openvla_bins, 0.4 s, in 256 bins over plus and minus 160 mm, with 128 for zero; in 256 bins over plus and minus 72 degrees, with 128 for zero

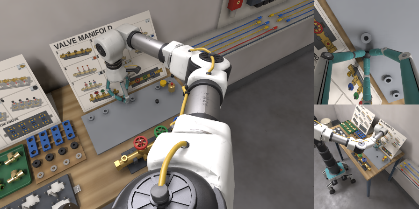R -147 -26 946, 4 59 81, -46 73 -51, 10, tips 0 -10 199, 11 7 199, -10 6 199. Base. Camera 769, -3 -59 -81

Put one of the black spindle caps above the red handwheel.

130 124 115 128 128 128 0 128 128 128 128 128 128 128 128 128 128 128 128
